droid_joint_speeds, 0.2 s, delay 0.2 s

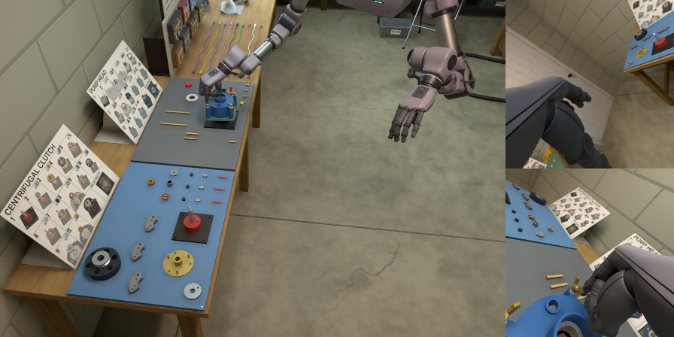R joints -10 23 90 -9 -32 40, 475 -461 128, 28 -10 -96, 90 -33 29, 0, tips 21 44 81, 21 52 126, 5 43 74, -11 40 66, -27 38 60. L joints 11 34 126 25 -82 1, 523 386 407, 26 20 -94, -95 24 -21, 96, tips 15 12 123, 26 -105 124, 5 -106 125, -16 -106 122, -40 -102 103. Torso joints 738. Base. Camera 1569 616 1213, -57 -43 -70, -61 80 0

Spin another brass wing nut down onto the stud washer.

[0.17, -0.06, -0.07, 0.05, -0.08, -0.13, 1.00, 0.000, 0.000, 0.000, -0.003, -0.007, -0.003, 0.000, 0.000, 0.000, 0.000, 0.000, 0.000, 0.000, 0.000, 0.000, -0.01, -0.02, 0.01, -0.01, -0.01, 0.00, 0.00, 0.000, 0.000, 0.000, 0.000, 0.000, 0.000, 0.000, 0.000, 0.000, 0.000, 0.000, 0.000, 0.000, 0.000, 0.000, 0.000, 0.000, 0.000, 0.00]
